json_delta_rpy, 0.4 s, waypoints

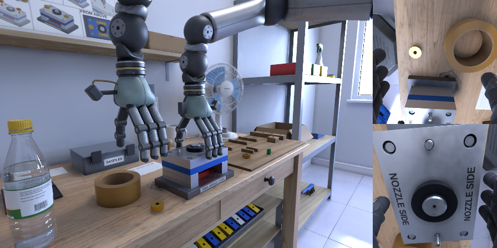R 511 55 858, -1 0 -100, -100 0 1, 115, tips 0 -68 145, 23 66 147, 0 66 147, -23 65 146. L 514 247 902, 0 -1 -100, 100 -1 0, 118, tips 0 69 145, 23 -67 147, 0 -67 147, -23 -67 147. Base. Camera 116 492 1017, 69 -70 -15, -71 -70 -2

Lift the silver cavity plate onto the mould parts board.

{"right": {"position": {"x": -0.2, "y": -0.9, "z": -10.9}, "rotation": {"roll": -0.1, "pitch": 0.0, "yaw": 0.0}, "grip": 0.72, "thumb": {"thumb_x": 0.0, "thumb_y": 10.9, "thumb_z": 1.8}, "index": {"index_x": 0.0, "index_y": -7.9, "index_z": 0.9}, "middle": {"middle_x": 0.0, "middle_y": -8.8, "middle_z": 0.8}, "ring": {"ring_x": 0.0, "ring_y": -8.7, "ring_z": 0.8}}, "left": {"position": {"x": -0.4, "y": -0.2, "z": 0.3}, "thumb": {"thumb_x": 0.0, "thumb_y": -0.1, "thumb_z": 0.1}, "index": {"index_x": 0.0, "index_y": 0.8, "index_z": 0.0}, "middle": {"middle_x": 0.0, "middle_y": -0.4, "middle_z": 0.1}, "ring": {"ring_x": 0.0, "ring_y": 0.1, "ring_z": 0.1}}, "base": {"forward": 0.1, "left": -0.1, "turn_left": 0.0}}
